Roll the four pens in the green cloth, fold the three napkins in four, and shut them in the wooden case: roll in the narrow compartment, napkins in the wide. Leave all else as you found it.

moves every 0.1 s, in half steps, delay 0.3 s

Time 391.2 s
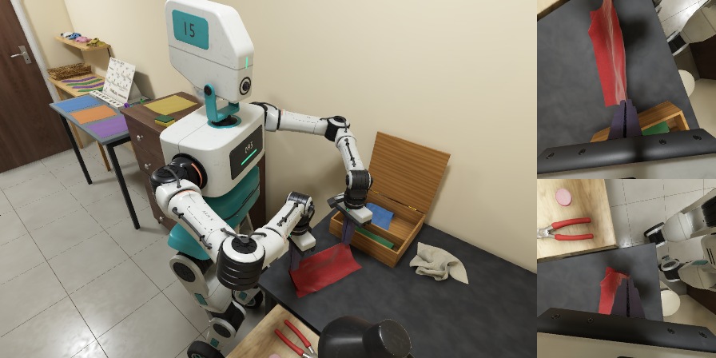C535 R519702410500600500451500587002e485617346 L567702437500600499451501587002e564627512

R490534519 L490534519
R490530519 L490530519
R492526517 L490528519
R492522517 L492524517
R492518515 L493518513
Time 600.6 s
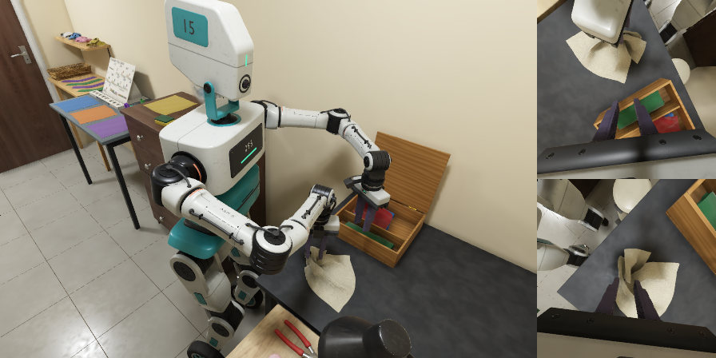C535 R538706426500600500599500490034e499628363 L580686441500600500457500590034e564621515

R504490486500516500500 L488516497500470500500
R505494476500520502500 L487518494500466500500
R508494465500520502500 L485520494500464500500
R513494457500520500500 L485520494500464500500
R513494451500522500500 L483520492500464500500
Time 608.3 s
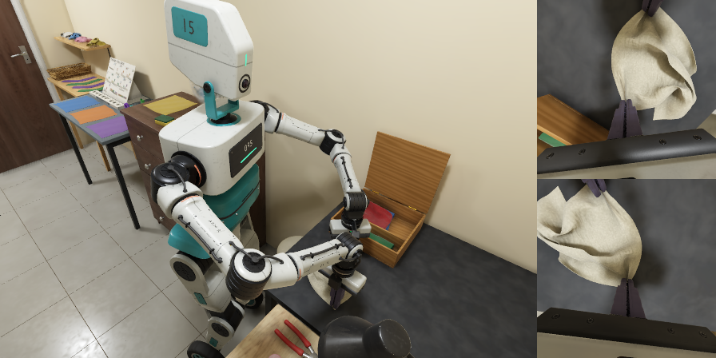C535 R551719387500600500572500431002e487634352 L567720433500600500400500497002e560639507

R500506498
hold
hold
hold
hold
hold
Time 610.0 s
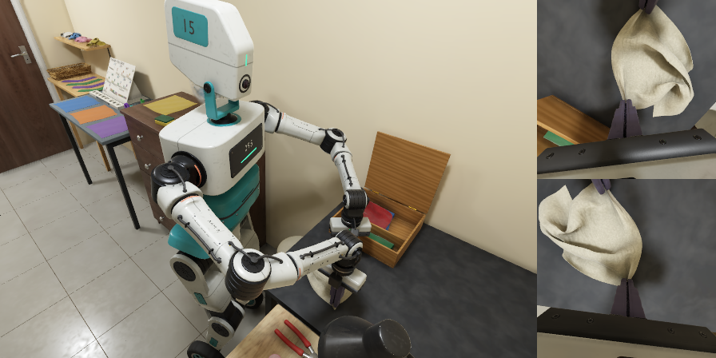C535 R550717387500600500575500434002e487632351 L567717434500600500400500501002e561637508

R489456505 L499456506502518500500
R483450506500496502500 L499450506500522500500
R477442510 L497442510500526500500
R470436515e490464485 L497436510500528500500
R468432517 L495432511500528500500
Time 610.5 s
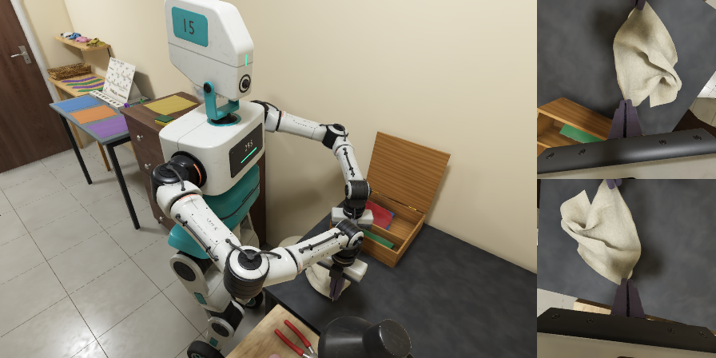C535 R549707388500600500581500441002e486628349 L567707435500600501401500513002e562633509

R466432516 L495432511502526500500e507458513
R466434518 L495434511502526500500
R468436517 L495436510502524500500
R470440517500504502500 L495438510500520502500
R472442517500508502500 L495440508500518502500
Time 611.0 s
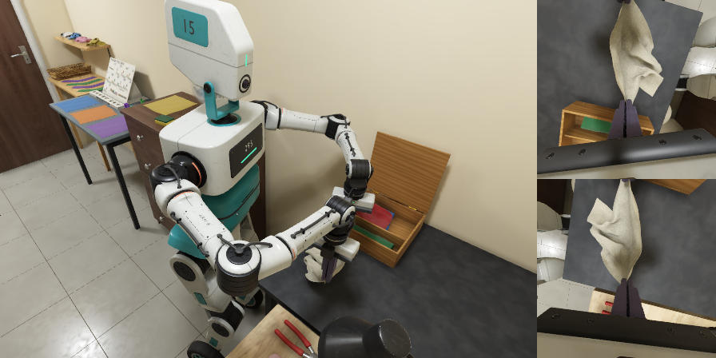C535 R541689391500600500581500442002e483619344 L566689438500600500407500537002e564624513

R474444517502508500500 L495446508500518500500
R474448517502508500500 L493448505500516500500
R476452517500506502500 L493452505500514500500
R478454518500506502500 L493454505500514500500
R480458516500506500500 L495458506502514500500
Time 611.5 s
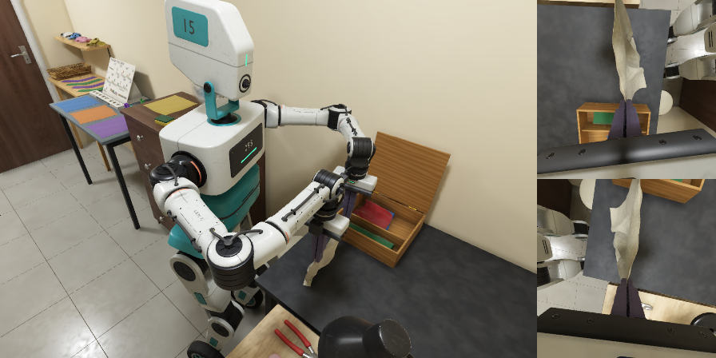C535 R533673396500600500579500438002e480612343 L564673440500600500416500555002e565616514

R480462514500506500500 L496462504502512500500e498464500
R483466510500506500500e498476502 L496468502500510500500e497458506
R485472510500504502500e500478502 L496472504500508500500e497470506
R491484507e502490502 L498484502
Re500498500 L500496500
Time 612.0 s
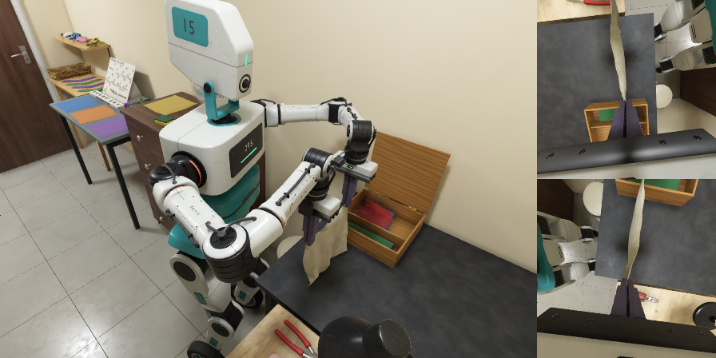C535 R527660400500600500575500433002e480606343 L562661441500600501424499565002e565609514

L500500500
hold
hold
hold
hold
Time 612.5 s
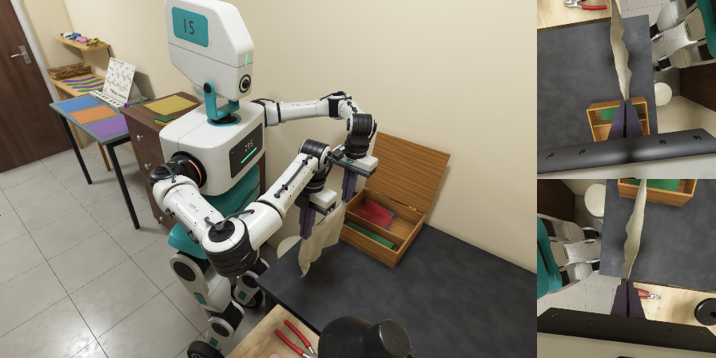C535 R525657402499600500573501432002e480603343 L562657442500600501426499568002e564605515

hold
hold
hold
hold
hold
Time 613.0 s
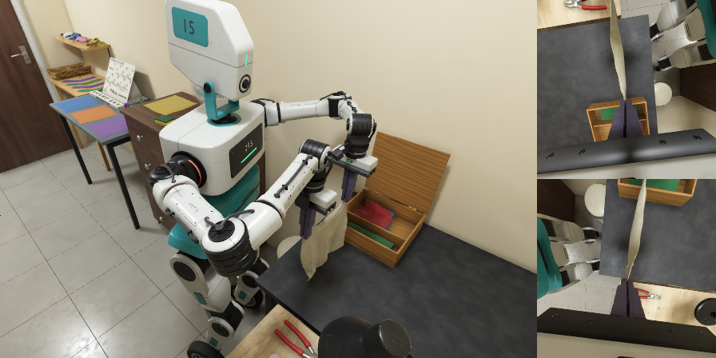C535 R525657402499600500573501432002e480603343 L562657442500600501426499568002e564605515

hold
hold
hold
hold
hold
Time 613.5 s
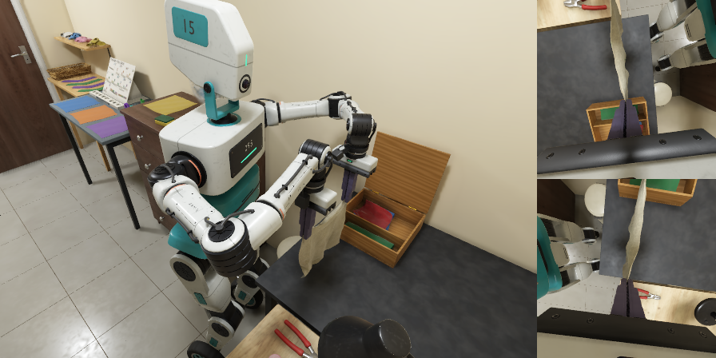C535 R525657402499600500573501432002e480603343 L562657442500600501426499568002e564605515

hold
hold
hold
hold
hold
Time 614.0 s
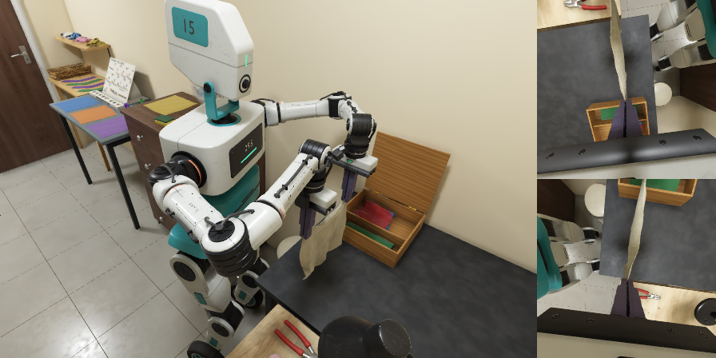C535 R525657402499600500573501432002e480603343 L562657442500600501426499568002e564605515

R502500498 L502500498
R511500491 L511500489
R520500482 L520500480
R527502473 L527502475
R532502469 L532502469
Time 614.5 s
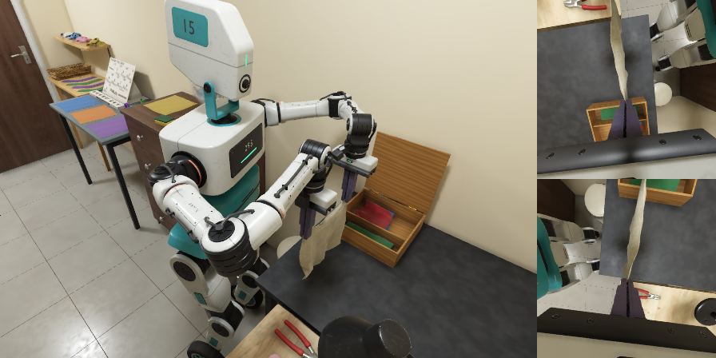C535 R525657402499600500573501432002e480603343 L562657442500600501426499568002e564605515

R536500466500500498500 L536500466
R538502462 L540500462
R543502458 L543502460
R545502459 L545502459498500498500
R545502459 L545504459496500496500
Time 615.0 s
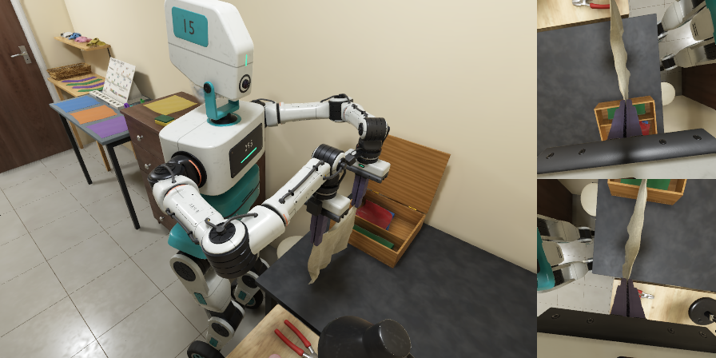C535 R533657395499600500573501432002e480604343 L570657435500600501426499568002e564605507

R543504458 L543504458494500495500
R541508460e511496507 L543506458494502495500e488492462
R540510462 L541510460495502493500
R538510464 L536512466495500493500
R534512469 L534512469495498493500
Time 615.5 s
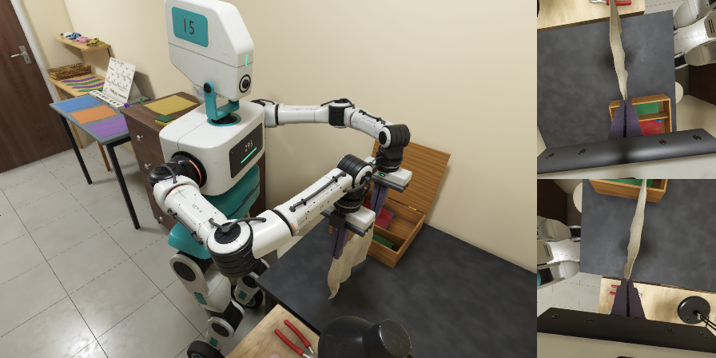C535 R544657383499600501573501432002e482606345 L582658424501600500426501568002e562605495

R527512475 L529510473494500495500
R522510478 L522508478496500496500
R513504487 L513506487
L502502496
hold
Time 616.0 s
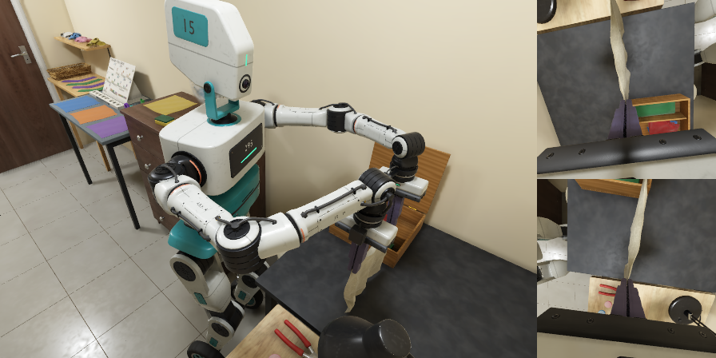C535 R554661374499600500573501432002e486606347 L591661415505600495427507568002e559605486

hold
L500500500
hold
hold
hold
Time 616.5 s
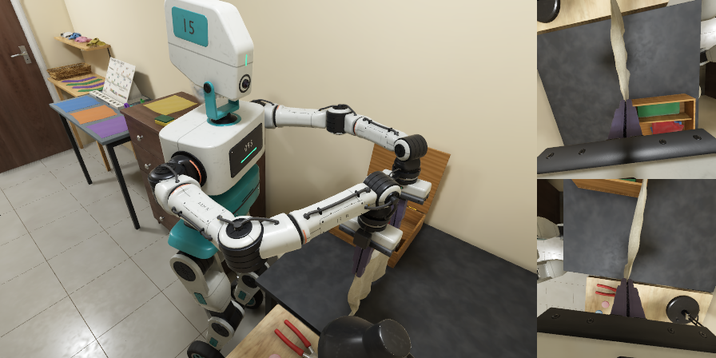C535 R556661373500600500573500432002e486606348 L593661413507600495427509567002e558605485

hold
hold
hold
hold
hold
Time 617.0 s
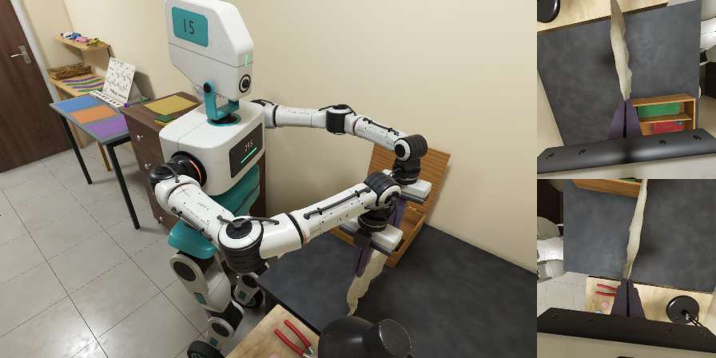C535 R556661373500600500573500432002e486606348 L593661413507600495427509567002e558605485

hold
hold
hold
hold
R493506505 L495504506
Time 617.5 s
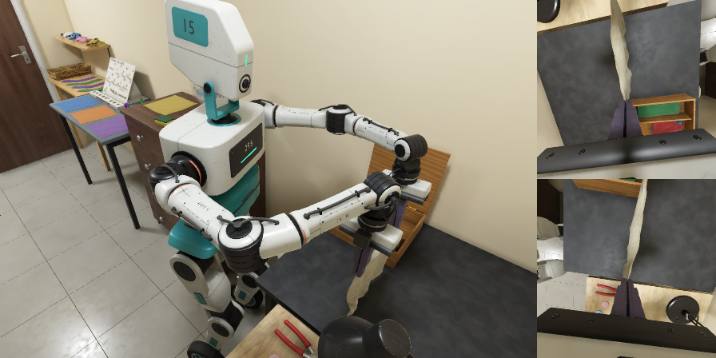C535 R556661373500600500573500432002e486606348 L593661413507600495427509567002e558605485

R489510511 L489510511502500502500
R484512516 L484512516
R482512518 L480512518502500502500
R478512520 L478512522504502504500
R475512523 L475514523
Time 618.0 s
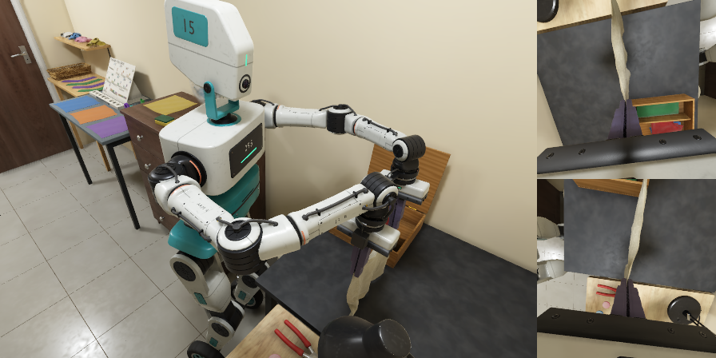C535 R554662374500600500573500432002e486607347 L592662414506600495427508567002e559606486

R471514529 L471514527504500504500
R466514533e487500491 L466512533504500504500
R462514534 L464514534504500504500e510506535
R462516536 L462516536504500504500e508502537
R460520538 L459520540504500504500
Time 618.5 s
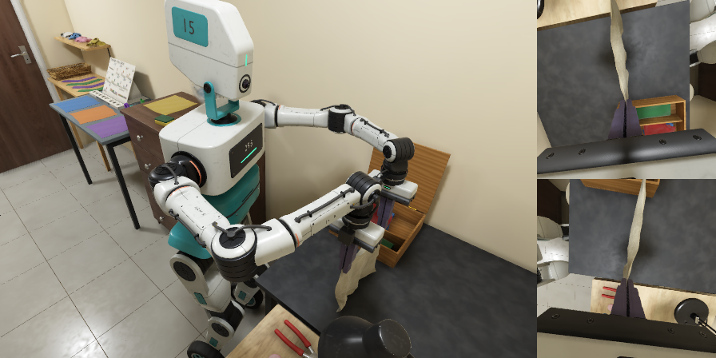C535 R548666380500600500573500432002e483609345 L585666420504600498427504568002e562609493

R457524540502500502500 L457524542
R455528541 L457528542502500502500
R455538543 L457536542
R457542542 L457544540
R457546540 L457548540
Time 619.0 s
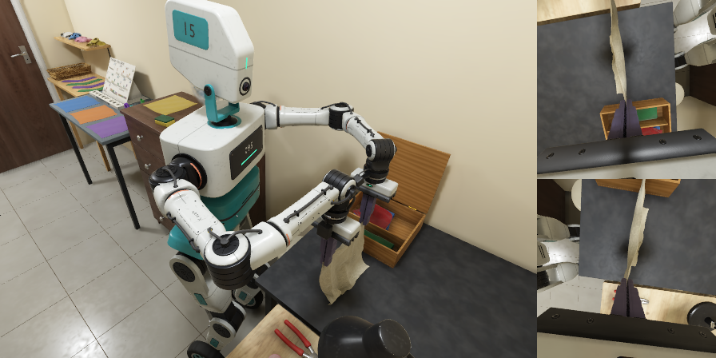C535 R537671390500600500573500432002e480611342 L574671430501600500427501568002e564611505

R460552538e498518500 L459550540
R462554536 L464554536
R466556534 L464558532
R468560531 L466560533
R471558527 L471556529
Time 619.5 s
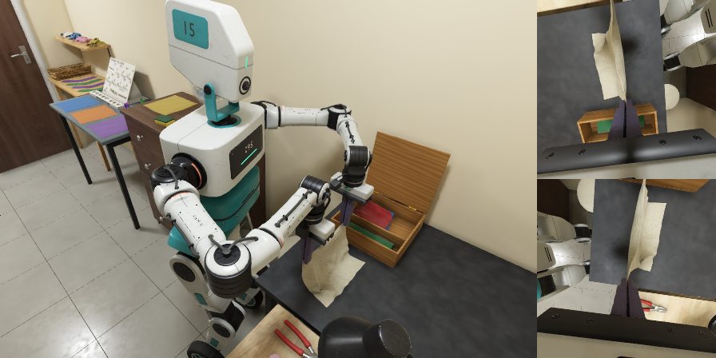C535 R525683401500600500573501432002e479617342 L563683441501600500427500568002e565617516

R473556525 L473558525
R476554521 L478554522
R478552520500500500500 L480552520
R480546518 L482546518
R482542518 L482542518
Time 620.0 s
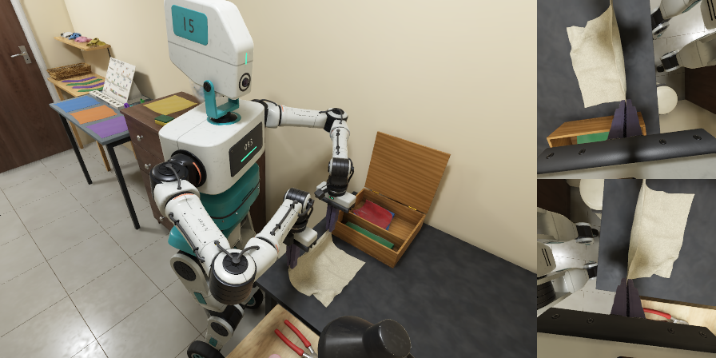C535 R517698409500600500573501432002e480626344 L554699449500600500427500568002e563624523

R486536517 L484536514
R487530513 L487530513
R489524509e506508505 L489524511
R491520509 L491520509
R493514507 L493516507
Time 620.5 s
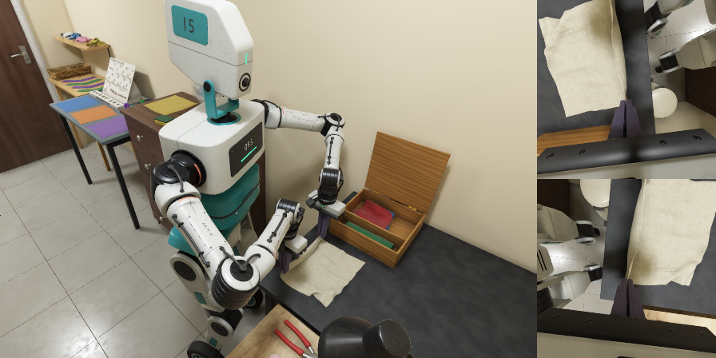C535 R512711414500600500573501432002e481633346 L549711454500600500427500568002e562631527

R493512505 L493512505
R495510506 L493510505
R496508504 L495508506
hold
R498502500 L500502500
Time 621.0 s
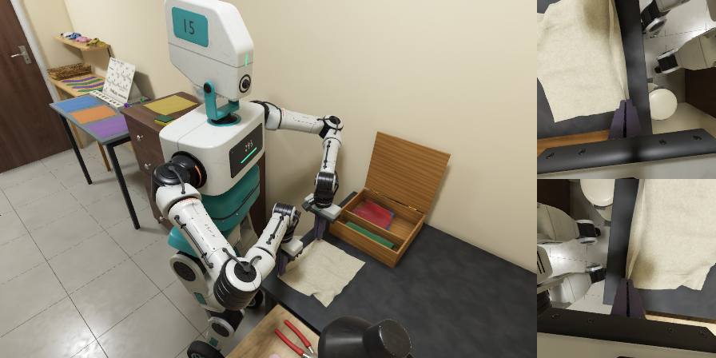C535 R509716416500600500573501432002e482636347 L546716456500600500427500568002e561634528

hold
hold
R500502500500500500510 L500500500500500500510
R500502500500500500507 L500500500500500500507
hold
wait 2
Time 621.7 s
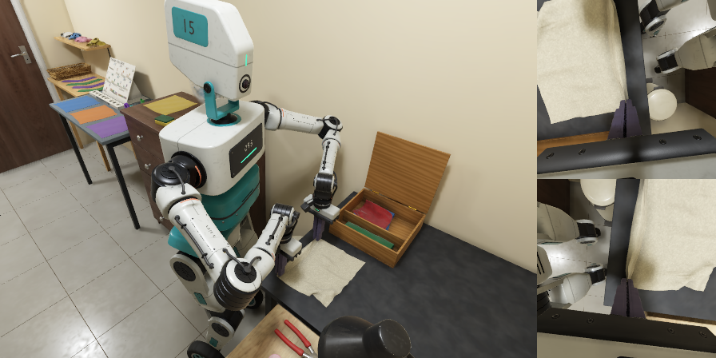C535 R509717417500600500573500432002e482636348 L546717457500600500427500568002e561634529

R500500500500500500497 L500500500500500500496
hold
R500500500500500500506
hold
hold
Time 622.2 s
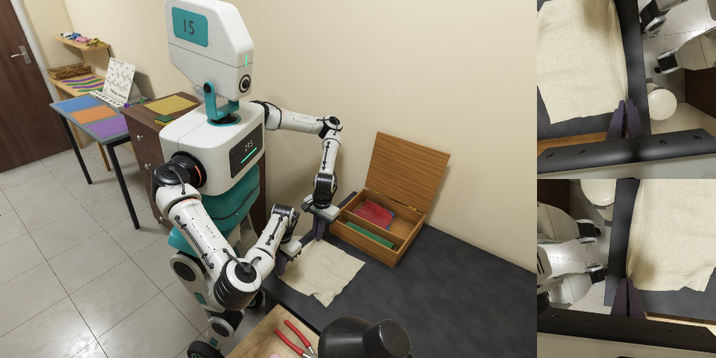C535 R508717417500600500573501432002e482637348 L546717457500600500427500568006e561634529

hold
hold
R500500500500500500507 L500500500500500500508
hold
hold
hold
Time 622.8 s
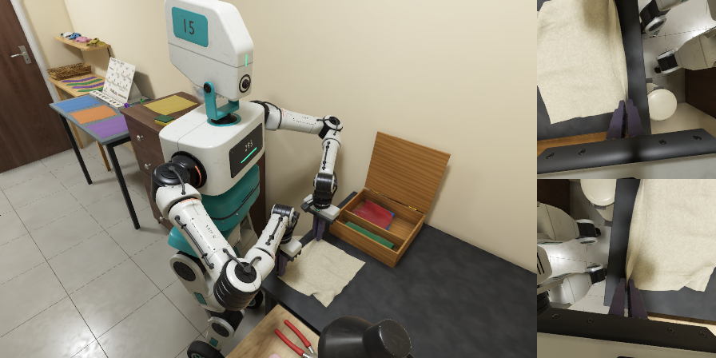C535 R508717417500600500573501432014e482637348 L546717457500600500427500568006e561634529

hold
hold
R496500504500500500506 L496500504500500500506
R491500507500500500514 L493500509500500500514
R487500513 L488500515
R482498514500500500519 L484498516500500500504
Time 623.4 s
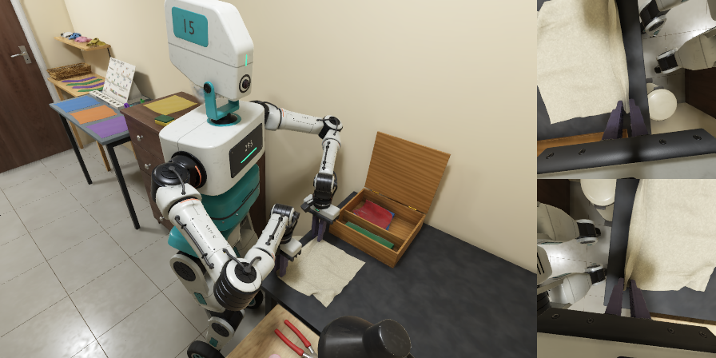C535 R508717417500600500573501432014e482637348 L546717457500600500427500568014e561634529

R480494516 L482494518
R482488516 L484486516
R493468507 L493468507
R509450493 L507452491
R529458473 L527458471e511474477
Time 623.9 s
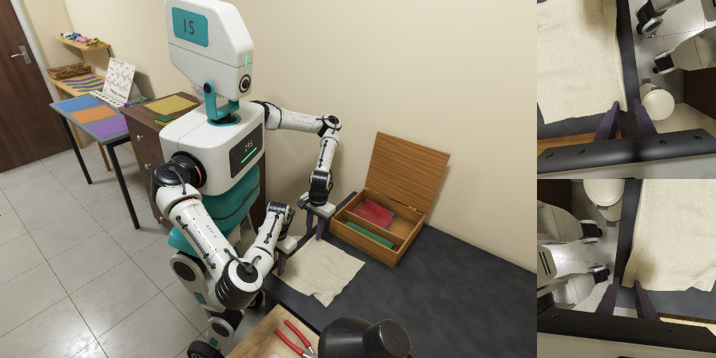C535 R505717420500600501573501432033e482638349 L542717461500600500427500568032e560634532

R545476457 L545474457500500500503e512476465
R550488449 L550488451e509488459
R550496451 L548496451
R543506458 L543504456500500500500
R534512466 L536512464
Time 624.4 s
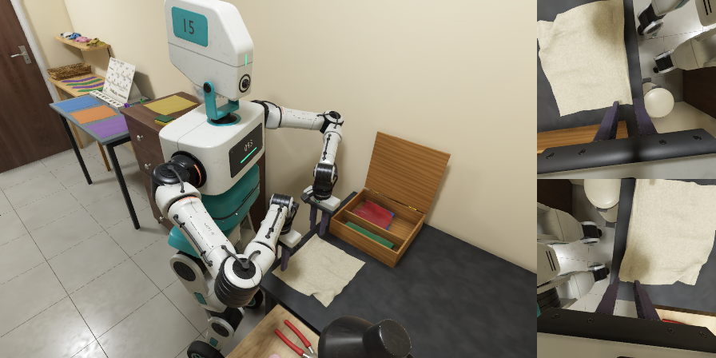C535 R509708416500600500573501432033e482632346 L547708456500600500426500568032e562629529

R527514473 L529516473
R522514478 L522514478
R513510487 L511508487
hold
hold
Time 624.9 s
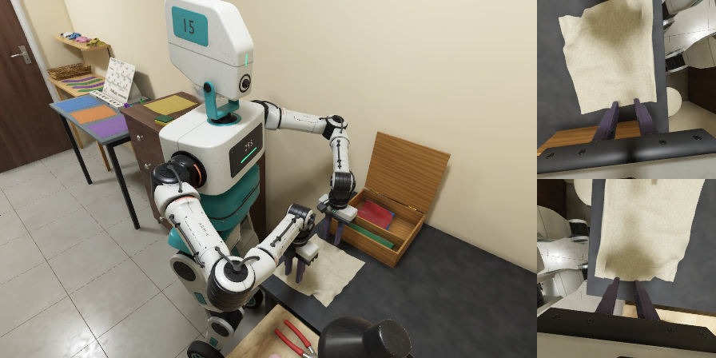C535 R520709405499600501573501432033e479630343 L558709446500600501426499568035e563630519

hold
R502510500 L502512502
R504520502 L502522504
R504526502 L501526506
R506528503 L502526504
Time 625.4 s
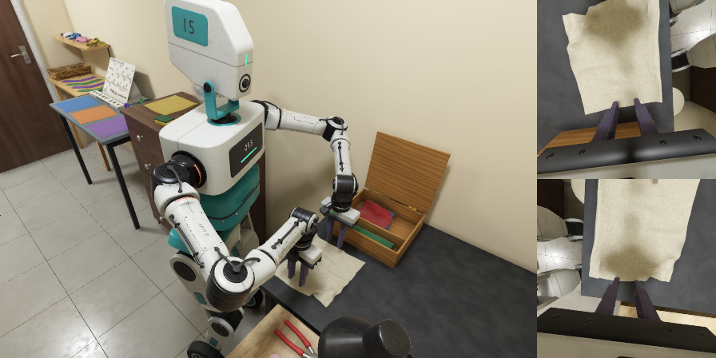C535 R522710404500600500573501432033e478631343 L559710444500600500426500568035e563630518

R504526500 L502524504
R500522500 L500522502
R500516500 L500518500
R500510500 L500512500
R500506500
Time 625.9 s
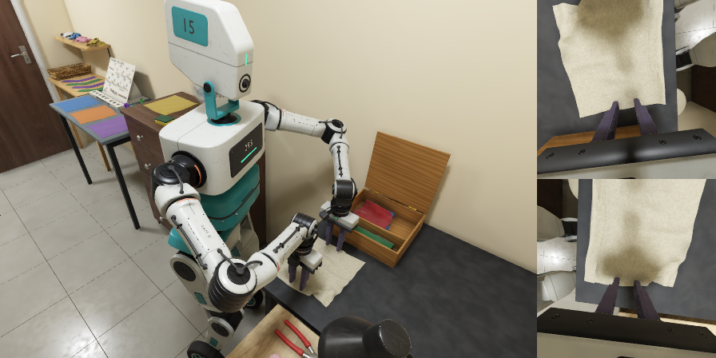C535 R523717404499600500573501432033e479634345 L559717445500600501426500568035e562633518

R500502500
L500500500500500500497
hold
hold
hold
hold
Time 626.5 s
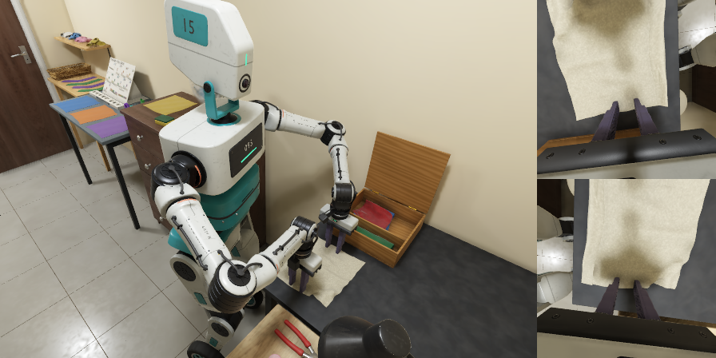C535 R523719404500600500573500432033e479635345 L559719445500600500426500568035e562635518

hold
L500502500
R500504500 L500504500
L500506500500500500503
L500508500
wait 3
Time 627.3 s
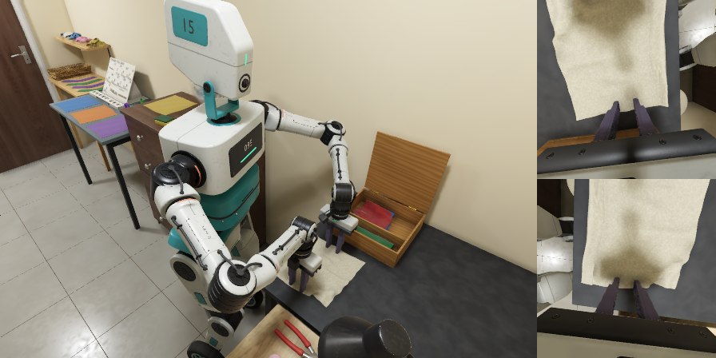C535 R523719404500600500573500432033e479635345 L559720445500600500426500568032e562635518

R500504500
hold
hold
R500504500500500500496 L500508500500500500494
R500506500 L500506500
L500506500500500500493
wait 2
R500504500
R500504500502500502496 L500506502500500502497
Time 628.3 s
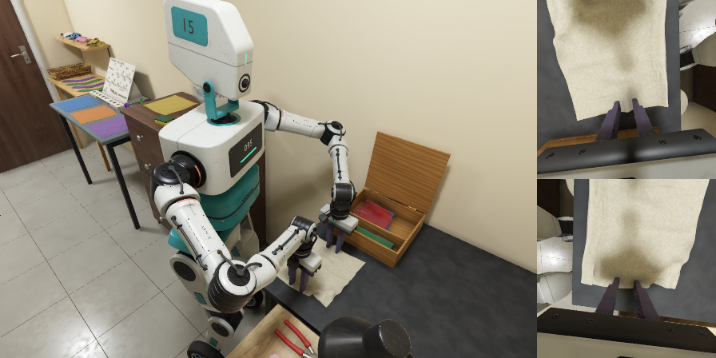C535 R523719404500600500573500432032e479635345 L560720445501600500426500568028e562635518

hold
hold
hold
R498506500500500500495 L500506502502500500495
hold
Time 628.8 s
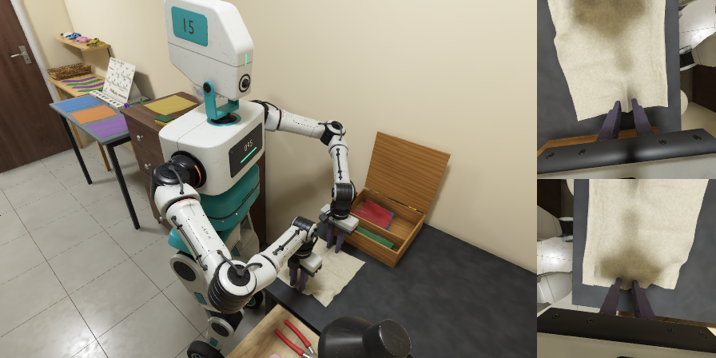C535 R523719404500600500573500432025e479635345 L560720445500600500427500568025e562635518

hold
R498504502 L498506502500500500500
R498504502500500502496 L498506502500500500496
hold
hold
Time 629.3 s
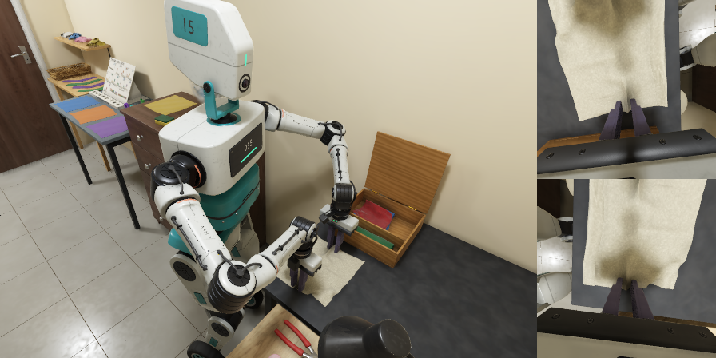C535 R523719404501600500573500432020e479635345 L560720445500600500426500568020e562635518

hold
R498506500500500500496 L500506502500500500495
hold
hold
R498504500502500502500
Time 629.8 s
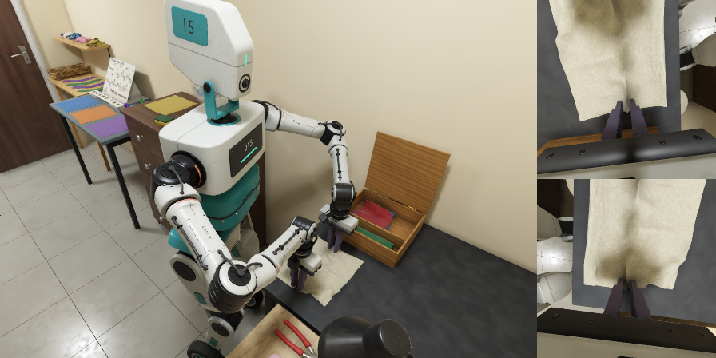C535 R523719404500600500573500432012e479635345 L560720445501600500427500568012e562635518

R498506500502500502496 L500508500502500502497
hold
L500506502500500500500
hold
R500504500500500502497 L500506502500500500497
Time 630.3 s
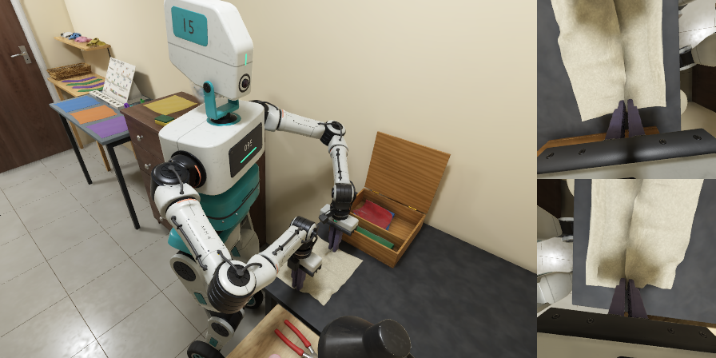C535 R523719404500600500573500432007e479635345 L560720445500600501427500568007e562635518

hold
R500506500500500500505 L500508500500500500505
hold
R498504500500500500495 L500506502500500500495
hold
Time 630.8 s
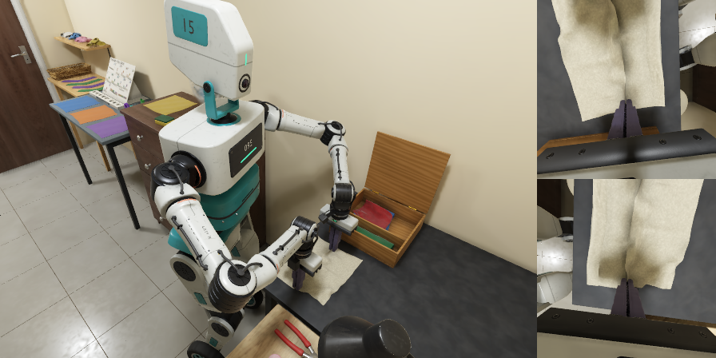C535 R523719404500600500573500432002e479635345 L560720445501600500427500568002e562635518

hold
hold
R500506500
L500508500
hold
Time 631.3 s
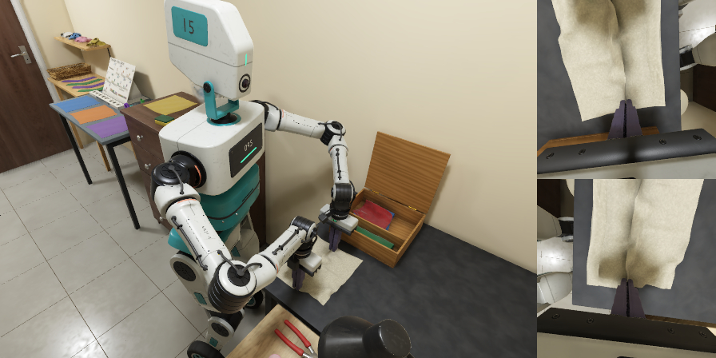C535 R523719404500600500573500432002e479635345 L560720445501600500427501568002e562635518

R500504500
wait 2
R500500500 L500502502
R500494500 L500498500
R500488500 L500490500500498502500
R500480500500498500500 L500480500
R500474500 L500474500
R502470500 L500468500
R500464502500500502500 L500462500
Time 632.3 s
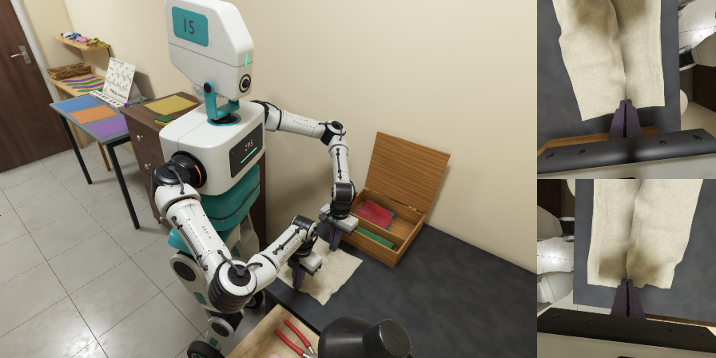C535 R523718404500600500573500432002e479635345 L559719445500600500426500568002e562635518

R498458504 L500456502
R498448504 L498448504
R493442505 L495442506
R493440507 L493442507
R493444509 L493444507502500502500
